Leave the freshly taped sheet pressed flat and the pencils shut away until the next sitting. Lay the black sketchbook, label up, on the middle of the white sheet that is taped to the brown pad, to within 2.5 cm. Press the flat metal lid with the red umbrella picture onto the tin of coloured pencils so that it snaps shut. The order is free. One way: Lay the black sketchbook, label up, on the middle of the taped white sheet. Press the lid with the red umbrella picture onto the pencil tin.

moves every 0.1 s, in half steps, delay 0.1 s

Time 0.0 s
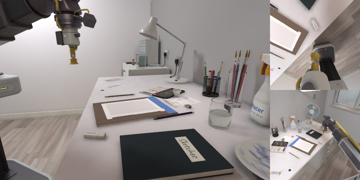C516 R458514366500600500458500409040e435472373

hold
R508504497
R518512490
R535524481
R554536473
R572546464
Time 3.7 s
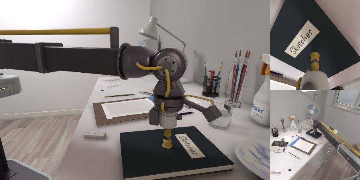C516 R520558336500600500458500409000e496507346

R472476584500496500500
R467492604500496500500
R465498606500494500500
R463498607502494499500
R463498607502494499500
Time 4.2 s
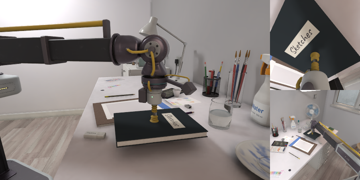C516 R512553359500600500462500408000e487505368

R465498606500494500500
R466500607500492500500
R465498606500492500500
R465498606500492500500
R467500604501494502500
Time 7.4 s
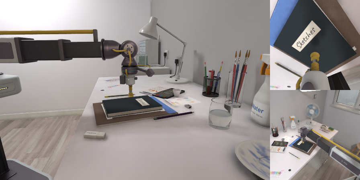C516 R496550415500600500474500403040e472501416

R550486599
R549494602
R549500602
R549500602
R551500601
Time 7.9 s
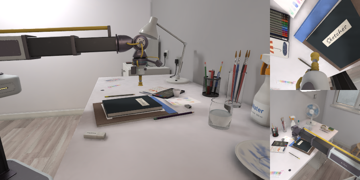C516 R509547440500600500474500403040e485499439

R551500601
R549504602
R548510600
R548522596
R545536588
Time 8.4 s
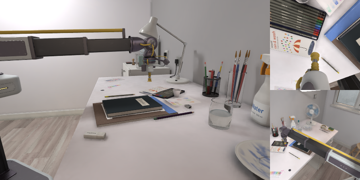C516 R521548466500600500474500403040e499501462

R536544572
R525544555
R517534537
R511522524
R505512511
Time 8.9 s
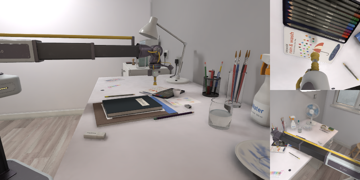C516 R529558482500600500474500403040e505509474

hold
hold
hold
hold
R501510497500500500460
R501522497
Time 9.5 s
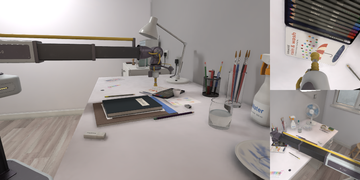C516 R529560482500600500474500403040e506510475

R499530498
R500526500
R500520500
R500514500
R500508500
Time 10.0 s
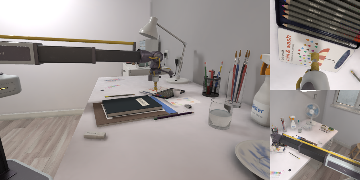C516 R529565482500600500474500403000e506516475

hold
hold
R498490501
R500474500
R509466489499500498500
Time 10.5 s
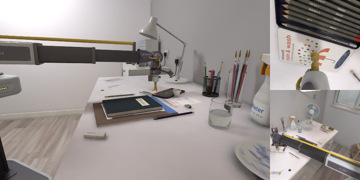C516 R529563482500600500474500403000e505514475

R521470474499500496500
R533488463498500494500
R539500457498500494500
R536508461498500494500
R526506468498500494500
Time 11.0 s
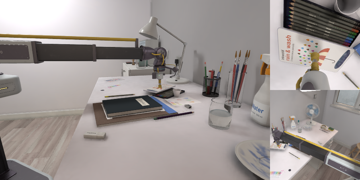C516 R537561474505600499474500403000e511511467

R513502484
hold
R500500500
hold
R502500496
R514502485
R527506472498500501500
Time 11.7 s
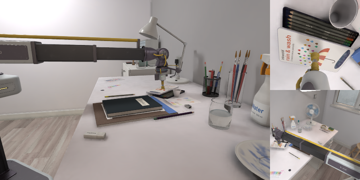C516 R539561471506600498474500403000e512512465

R532508469
R527508472
R520504484
R516502492
R511500498501500502500
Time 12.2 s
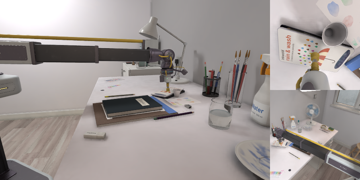C516 R546563465506600498474499403000e519513460

R506502498502500506500
R503504501503500508500
R503508501503500508500
R500514500502500506500
R500522500
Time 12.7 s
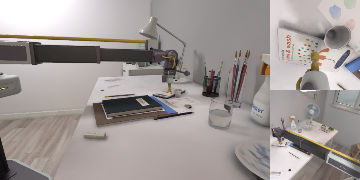C516 R547564465501600500474500403000e523515460

R500530500
R500542500
R500548500
R500548500
R500546500
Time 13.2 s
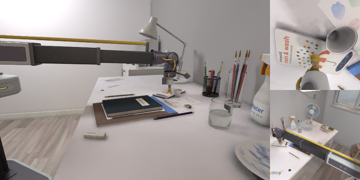C516 R547566465501600500474500403000e523518460

hold
R500536500
R500522500
R500506500
R500492500
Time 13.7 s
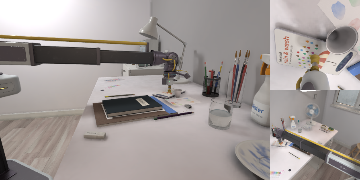C516 R547566465500600500474500403000e523517460

R500490500
hold
hold
hold
hold
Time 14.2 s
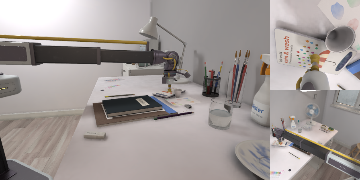C516 R547565465500600500474500403000e523516460

R500502500
R500506500
R500506500
R500504500500500500530
hold
hold
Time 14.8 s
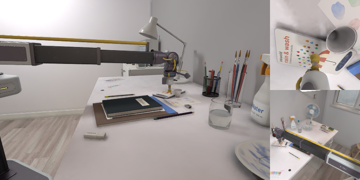C516 R547566465500600500474500403000e523516460

hold
hold
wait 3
R500492500
R500478500
R500454500
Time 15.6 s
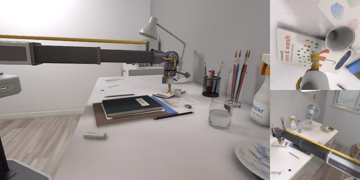C516 R547564465500600500474500403040e523514460

R500434500
R499420498
R500422500
R500438500
R500460500
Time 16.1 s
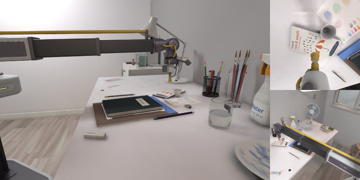C516 R547546465500600500474500403040e523499460

R500482500
hold
R500500500
hold
hold
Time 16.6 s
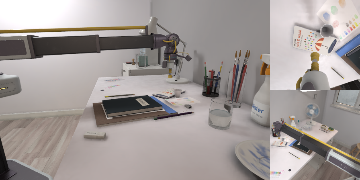C516 R547544465500600500474500403040e523496460

hold
hold
hold
hold
hold
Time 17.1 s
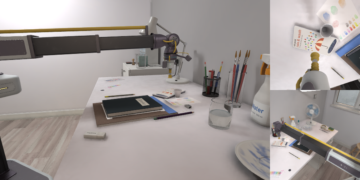C516 R547544465500600500474500403040e523496460

done
